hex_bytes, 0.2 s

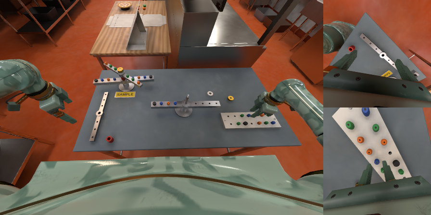R 520 560 299, 0 100 0, -32 0 -95, 31. L -403 430 241, 2 100 1, -52 0 85, 110. Base. Camera 617, 0 86 51, 100 0 0

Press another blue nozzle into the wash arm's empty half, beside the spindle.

800800800800800800B8E800800800800800800000800800800
